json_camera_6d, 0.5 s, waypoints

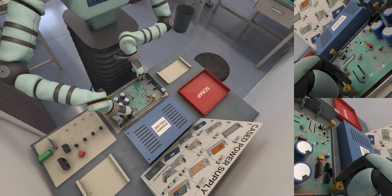R -103 86 722, -10 47 88, 99 -1 11, 13, tips 11 26 105, 18 52 105, 2 52 106. L -50 -107 831, -9 48 87, -69 -66 29, 11, tips 13 -25 105, 18 -50 106, 3 -48 106. Base. Camera 731, 8 -47 -88
{"right": {"position": [-0.103, 0.086, 0.722], "rotation": [-0.061, -0.881, 0.470, 0.993, -0.008, 0.114], "gripper": 0.013, "thumb": [0.011, 0.026, 0.105], "index": [0.018, 0.052, 0.105], "middle": [0.002, 0.052, 0.106]}, "left": {"position": [-0.050, -0.107, 0.831], "rotation": [-0.721, 0.575, -0.386, -0.687, -0.665, 0.293], "gripper": 0.011, "thumb": [0.013, -0.025, 0.105], "index": [0.018, -0.050, 0.106], "middle": [0.003, -0.048, 0.106]}, "base": [0.000, 0.000, 0.000]}

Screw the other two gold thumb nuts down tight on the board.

{"right": {"position": [-0.101, 0.085, 0.720], "rotation": [-0.936, -0.338, 0.094, 0.341, -0.811, 0.475], "gripper": 0.019, "thumb": [0.011, 0.024, 0.105], "index": [0.018, 0.055, 0.105], "middle": [0.003, 0.055, 0.105]}, "left": {"position": [-0.052, -0.108, 0.832], "rotation": [-0.979, -0.204, 0.013, 0.185, -0.857, 0.480], "gripper": 0.000, "thumb": [0.014, -0.042, 0.100], "index": [0.017, -0.040, 0.103], "middle": [0.004, -0.045, 0.104]}, "base": [0.000, 0.000, 0.000]}
